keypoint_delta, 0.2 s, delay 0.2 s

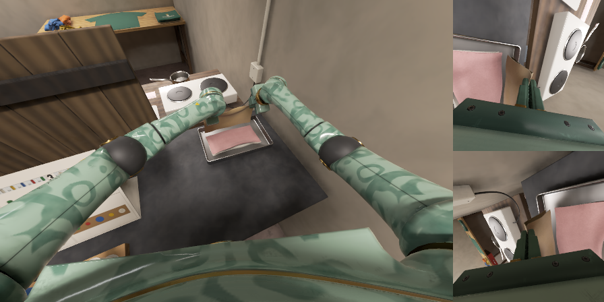R 121 473 595, -21 78 59, 23 63 -74, 3. L -84 473 526, -19 78 59, -23 -62 75, 3. Base. Head -6 55. Camera 627, 0 82 57, 100 0 0

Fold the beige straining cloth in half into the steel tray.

R505533484500498501503503494 L504533484500499501503504494 B500500500
